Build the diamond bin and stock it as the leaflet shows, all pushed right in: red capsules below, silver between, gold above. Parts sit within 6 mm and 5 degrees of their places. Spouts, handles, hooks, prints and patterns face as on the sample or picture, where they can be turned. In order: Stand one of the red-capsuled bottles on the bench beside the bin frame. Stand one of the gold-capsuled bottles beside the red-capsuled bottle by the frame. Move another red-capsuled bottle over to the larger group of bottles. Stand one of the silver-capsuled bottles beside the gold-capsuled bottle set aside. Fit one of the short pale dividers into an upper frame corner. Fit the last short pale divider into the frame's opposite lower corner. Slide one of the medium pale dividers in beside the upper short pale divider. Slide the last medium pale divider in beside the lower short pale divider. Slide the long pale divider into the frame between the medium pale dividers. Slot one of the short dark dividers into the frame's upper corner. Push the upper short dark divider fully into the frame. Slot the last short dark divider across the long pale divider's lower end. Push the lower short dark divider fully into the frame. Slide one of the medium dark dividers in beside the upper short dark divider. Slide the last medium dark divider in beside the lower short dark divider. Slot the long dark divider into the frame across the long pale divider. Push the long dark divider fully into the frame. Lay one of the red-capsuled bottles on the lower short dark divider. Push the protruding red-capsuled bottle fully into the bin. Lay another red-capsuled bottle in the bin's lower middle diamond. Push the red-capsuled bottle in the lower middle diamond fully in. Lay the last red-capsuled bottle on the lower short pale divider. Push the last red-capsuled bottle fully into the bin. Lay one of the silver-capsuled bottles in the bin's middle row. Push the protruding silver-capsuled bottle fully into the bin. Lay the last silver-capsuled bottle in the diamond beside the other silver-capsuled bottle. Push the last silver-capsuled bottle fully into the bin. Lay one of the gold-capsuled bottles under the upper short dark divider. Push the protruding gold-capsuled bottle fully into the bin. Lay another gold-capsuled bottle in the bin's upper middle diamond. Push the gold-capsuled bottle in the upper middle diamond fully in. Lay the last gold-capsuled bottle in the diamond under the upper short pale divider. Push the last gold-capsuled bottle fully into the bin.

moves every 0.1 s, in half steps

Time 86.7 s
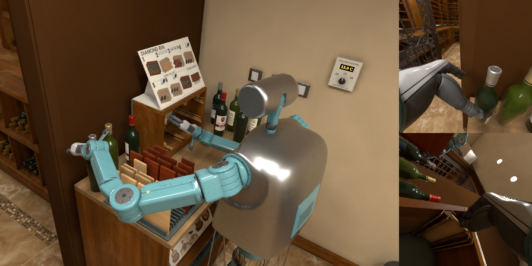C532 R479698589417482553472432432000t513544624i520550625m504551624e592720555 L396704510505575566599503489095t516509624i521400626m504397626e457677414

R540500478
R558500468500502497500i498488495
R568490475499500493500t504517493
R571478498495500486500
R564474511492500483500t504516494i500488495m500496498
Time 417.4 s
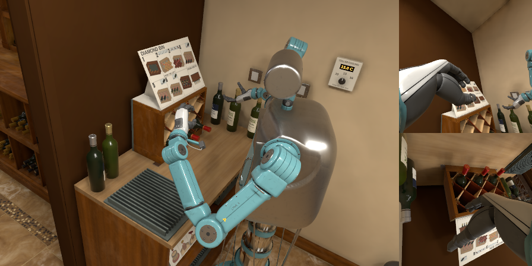C532 R563678653446488583432564465096t516492624i521602625m504602625e620598602 L503648509540529587535583456029t515475625i521431626m504431625e524700413

R490478544487532513500
R487484547489534511500
R485488548490534510500
R484492549491534511500
R485492551491534511500
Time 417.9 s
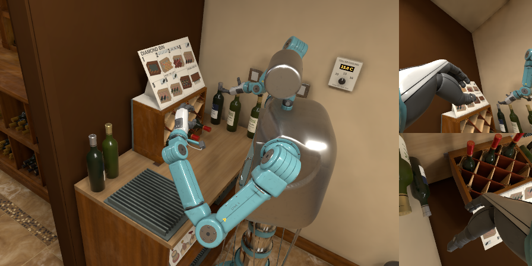C532 R560674667475494597417553482096t516492624i521602625m504602625e620599603 L503648509540529587535583456029t515475625i521431626m504431625e524700413

R485492551490536510500e472506514
R485492551490536510500e467506515
R484496546490534513500e469512517
R484500546489534514500
R482508545489534514500
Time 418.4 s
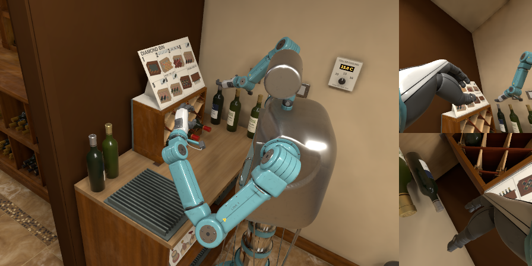C532 R557673680508502600410543506096t516492624i521602625m504602625e612602607 L503648509540529587535583456029t515475625i521431626m504431625e524700413

R483514542487532515500
R481524538487530518500
R478532532487528521500
R477542528486526522500
R476550524484522524500
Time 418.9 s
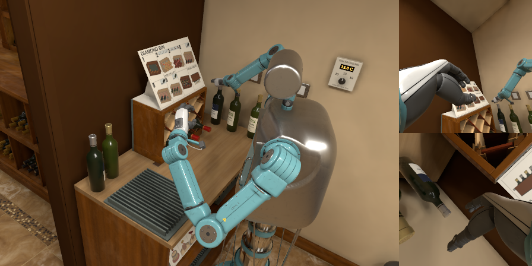C532 R553681690533519592408529527096t516492624i521602625m504602625e606615614 L503648509540529587535583456029t515475625i521431626m504431625e524700413

R476558518484520527500
R477566514484520527500
R476572510486518528500
R476578507484516530500
R479580507485514531500
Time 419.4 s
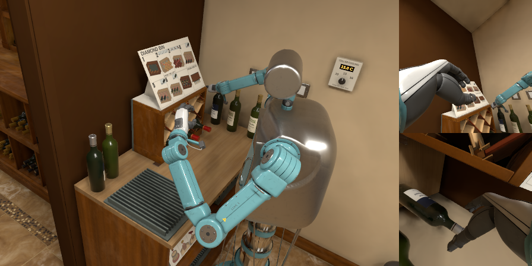C532 R546700693542542580410511541096t516492624i521602625m504602625e608643619 L503648509540529587535583456029t515475625i521431626m504431625e524700413

R483578511488514528500
R491566517491508520500
R500548520494504511500
R504524516
hold
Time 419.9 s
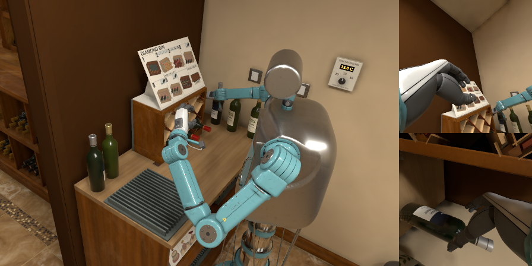C532 R545716697540555573412500548096t516492624i521602625m504602625e605663616 L503648509540529587534583456029t515475625i521431626m504431625e524700413

R500500500
hold
hold
hold
R507510516
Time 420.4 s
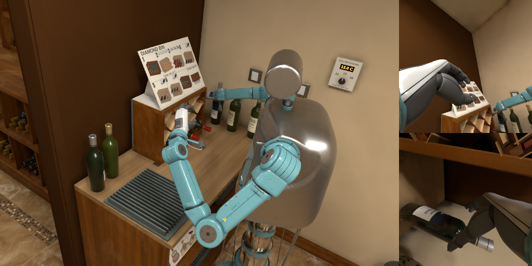C532 R545716697540555574412500548096t516492624i521602625m504602625e605663616 L503648509540529587535583456029t515475625i521431626m504431625e524700413

R515522533499500501500
R519530540
R522530543
R522532543
R522530543
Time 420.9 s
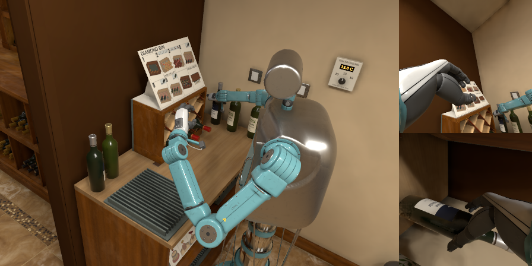C532 R550724708540555573412500548096t516492624i521602625m504602625e600669614 L503648509540529587535583456029t515475625i521431626m504431625e524700413

R522530540
R519526534
R511514520
hold
hold
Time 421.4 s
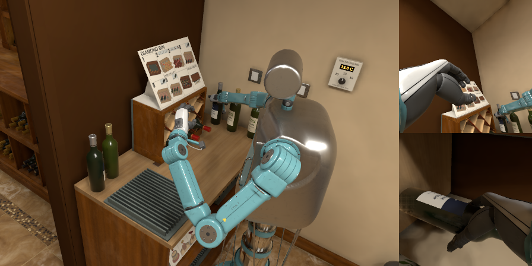C532 R554728714540555573412500548096t516491624i521602625m504602625e592673612 L503648509540529587534583456029t515475625i521431626m504431625e524700413

hold
Ri500499500m500497500
R500500500i500497500m500495500
Ri500496500
Ri500496500m500495500
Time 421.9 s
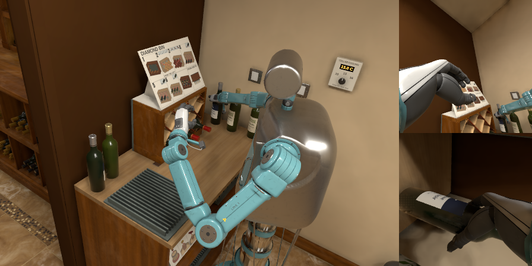C532 R554728714540555573412500548092t516491624i521598626m504598625e593673612 L503648509540529587535583456029t515475625i521431626m504431625e524700413

Ri500496500m500495500
Ri500496500m500495500
Ri500496500m500495500
Ri500496500m500495500
Ri500496500m500495500
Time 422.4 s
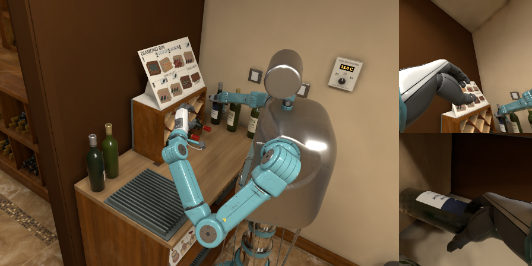C532 R554728714540555573412500548085t516491624i521592626m504590625e593673612 L503648509540529587535583456029t515475625i521431626m504431625e524700413

Ri500496500m500495500
Ri500496500m500495500
Ri500496500m500495500
Ri500496500m500495500
Ri500496500m500495500
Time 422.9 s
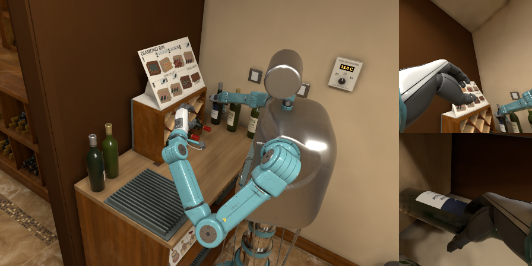C532 R554728714540555573412500548079t516491624i521586626m505583625e593673612 L503648509540529587534583456029t515475625i521431626m504431625e524700413

Ri500496500m500495500
Ri500496500m500495500
Ri500501500m500495500
Ri500501500m500498500
R500502500500500500500t500518503i500491499m500496499
Rt500536503i499479497m500491497
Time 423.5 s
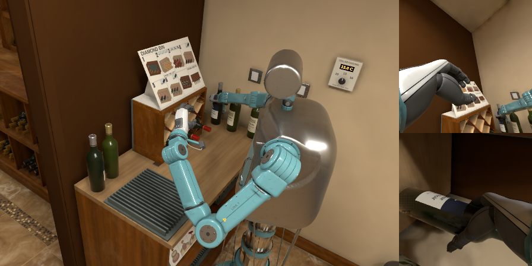C532 R554728714540555574412500547074t516492624i521583626m505578626e593673612 L503648509540529587535583456029t515475625i521431626m504431625e524700413

Rt501549499i499472494m500486495
Rt501541499i499471494m500484495
Rt501537497i500468493m500481494
hold
hold
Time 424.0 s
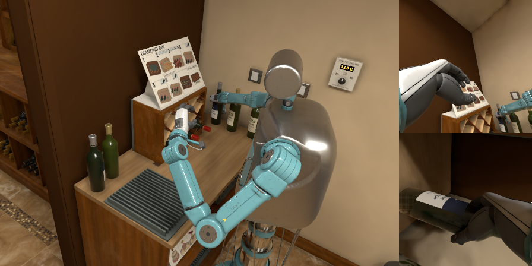C532 R554728714539555574412500547059t516507626i521583625m504578625e593673612 L503648509540529587534583456029t515475625i521431626m504431625e524700413

R500482500
R500462497
R496444484501506501500
R489442463503510509500
R478462429503516514500
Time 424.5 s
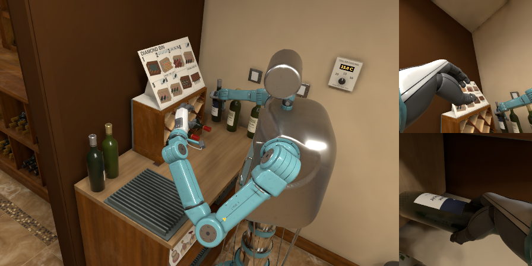C532 R552720708541556572415496552058t517507626i523583625m504577625e601668614 L503648510540529587534583456029t515475625i521431626m504431625e524700413

R473486406503522520500
R479496398505524526500
R490490398507524530500
R504478404507520533500
R514468411508516534500
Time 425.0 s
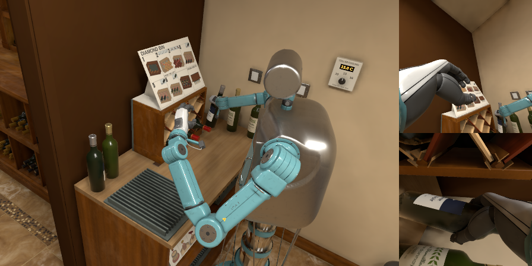C532 R550719682540563567430474566058t517507626i523583626m504577625e612667613 L503648510541529587535583456029t515475625i521431626m504431625e524700413

R522460420511512534500t498533497m501483495
R532452427512510536500e562498481
R540444435512506536500e577516464
R549440441515504536500e584524452
R549440447515502536500e580524444
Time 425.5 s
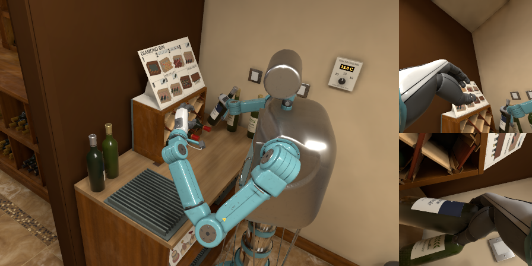C532 R559707664523565572446447565058t512506625i524581626m504577625e630668606 L503648510541529587534583456029t515475625i521431626m504431625e524700413

R546446450515502536500t504533498e571524441
R537456450517504537500e559526443
R529470447517504537500t507534498e540530447
R518482444514504537500e529532452
R511494442514504537500t508534498e516538456
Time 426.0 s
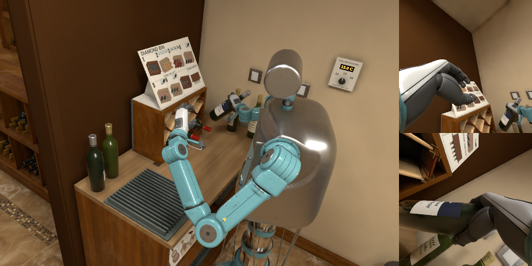C532 R566700650504560580469425558058t511505625i524581626m504576625e644675592 L503648510540529587535583456029t515475625i521431626m504431625e524700413

R501504443514504537500
R494512442514504537500t509534498
R485520442512506538500
R478530440511506537500t510535498i496470492e468564459
R471538439511506537500e458566457
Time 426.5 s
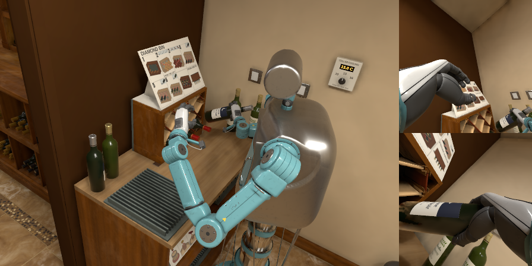C532 R563707635491550586498413550059t512504625i522580626m504575625e641690581 L503648510540529587534583456029t515475625i521431626m504431625e524700413

R465544439512506538500t511535497e451568450
R464546437512506538500e445566447
R463546439511506537500
R463544442511506537500t512537498i499473493m501487496
R458542449509504535500
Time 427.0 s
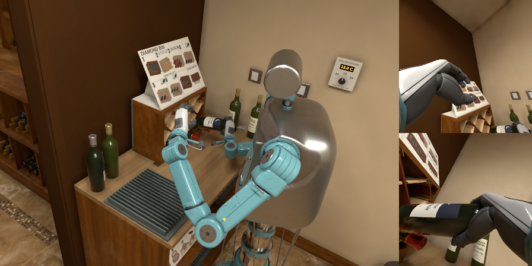C532 R553721620483537591529413541059t512502625i521579626m504574625e626707567 L503648510540529587535583456029t515475625i521431626m504431625e524700413

R457528470507502527500
R459512492505502517500
R476500504
R491496503t513538498
R501494499
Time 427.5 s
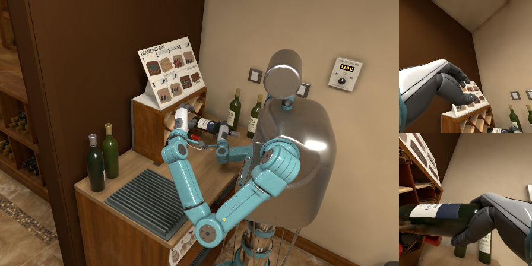C532 R545724618481533592537415538059t513502625i521579626m504574625e616712562 L503648510540529587535583456029t515475625i521431626m504431625e524700413

hold
hold
hold
hold
R501494499500498511500t513538497i498473493
R500494500496498518500
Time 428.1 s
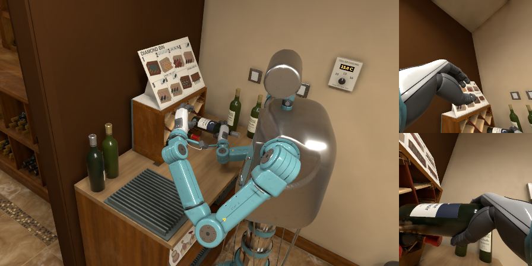C532 R545724618479533592539417539059t514502625i521579626m504574625e616711562 L503648510540529587535583456029t515475625i521431626m504431625e524700413

R499496501495496521500
R499496501497496523500
R500496503497498520500
R501494501496498518500
R500494500498498513500
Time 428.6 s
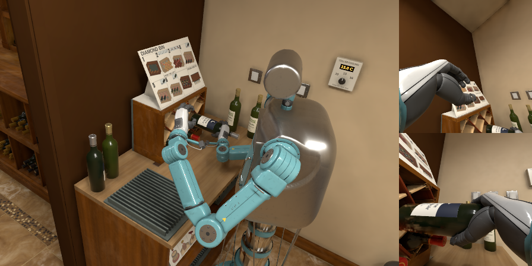C532 R545724619471534590550426544059t515502625i520579626m504573625e616711562 L503648510540529587535583456029t515475625i521431626m504431625e524700413

hold
R500494497501500504500
hold
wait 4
R501492496
hold
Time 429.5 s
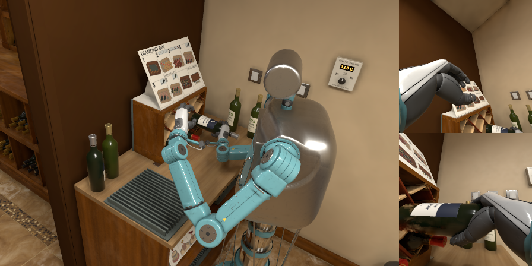C532 R545724619471534590550426544059t515502625i520579626m504573625e616711562 L503648510540529587535583456029t515475625i521431626m504431625e524700413

R500494497
hold
hold
R499494499
R496496501501498504500
R493496504500496503500
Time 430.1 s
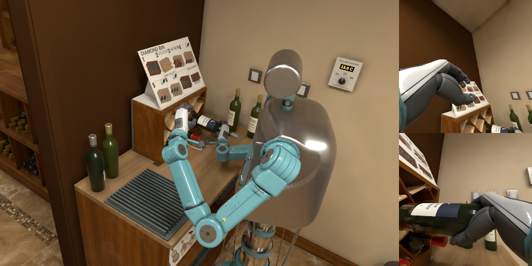C532 R544724619470533589550426544059t515502625i520579626m504573625e616711562 L503648510540529587535583456029t515475625i521431626m504431625e524700413

R491496506
R493494504
R493494504
R491494503501498504500
R490494504
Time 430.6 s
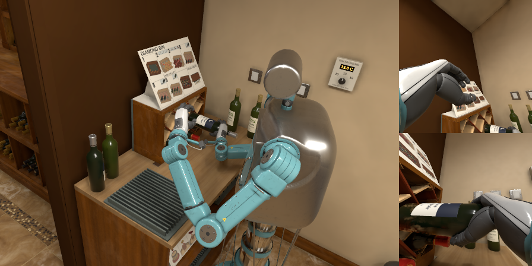C532 R542724621469534589549426545059t515502625i520579626m504573625e615712563 L503648510540529587535583456029t515475625i521431626m504431625e524700413

R490494504
R491494506500500506500
R493494504
hold
hold
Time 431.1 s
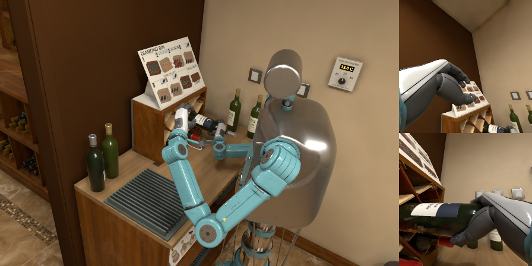C532 R539724623468534589550426546059t515502625i520579626m504573625e613712564 L503648510540529587535583456029t515475625i521431626m504431625e524700413

R499494499
R483494508
R466496519t510537498m501489497
R456496526503500503500
R452496528
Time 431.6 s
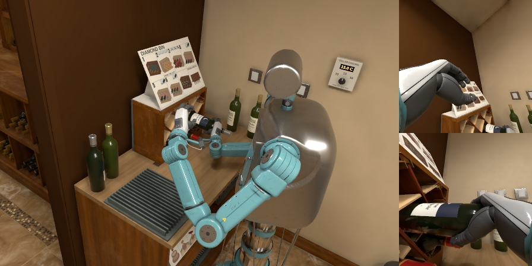C532 R533724627469533589550426545059t515502625i520579626m504574625e606713566 L503648510540529587535583456029t515475625i521431626m504431625e524700413

R450494529
R452494528
R453496529e447494518
R453496529e447492518
R456494526
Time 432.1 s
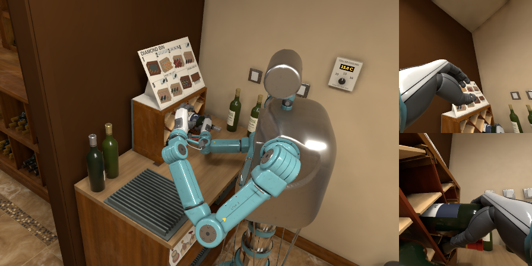C532 R519725635469533589550426545059t515502625i520579626m504574625e591712570 L503648510540529587535583456029t515475625i521431626m504431625e524700413

R463494522500500503500
R477494511
hold
hold
hold
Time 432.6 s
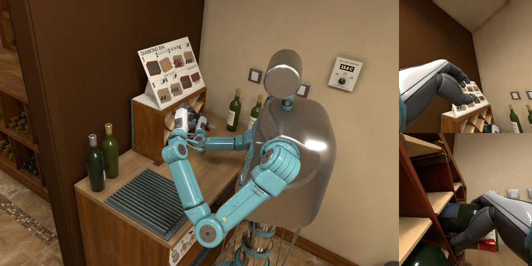C532 R514725639469534589549426545059t515502625i520579626m504574625e585710571 L503648510540529587535583456029t515475625i521431626m504431625e524700413

hold
hold
R501498499501500501500t506519501i499486498m500494499
Rt501500500i500499500m500499500
Rt500499500i500501500m500501500
Rt501500501i500502500m500502500
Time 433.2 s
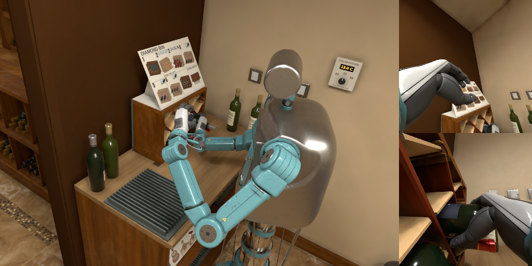C532 R514725639469533589549425545065t513498624i520579626m503574626e585710571 L503648510540529587535583456029t515475625i521431626m504431625e524700413

Rt501501501i500503500m500503500
Rt502501501i500503500m500503500
Rt503496500i500512500m501513499
R501500501t503493499i501519500m501524499
Rt503493498m501526499
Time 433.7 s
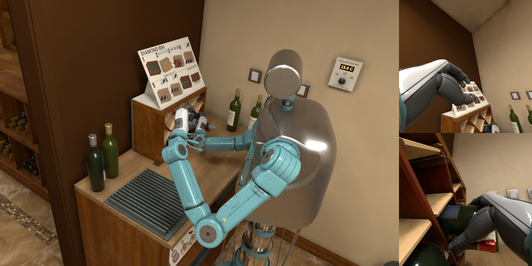C532 R514724638469532589550426544087t514489623i520592626m504588626e585710571 L503648509540529587535583456029t515475625i521431626m504431625e524700413

Rt503496499i501510499m500517500
Ri501505499
hold
R500502500499500499500t500501500
Rt500502501
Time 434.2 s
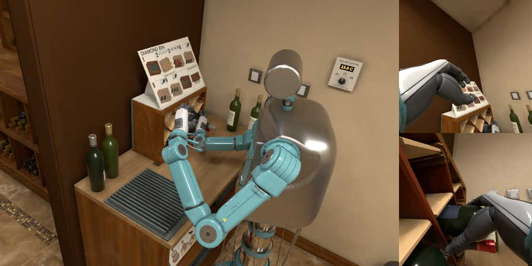C532 R514724638469533589549426545096t517484622i521604625m504605625e585710571 L503648509540529587535583456029t515475625i521431626m504431625e524700413

R501502501t499503501
Rt499503501
Rt499503501
R499500499t499503500
R496500496t498502500
R496500493t498502500
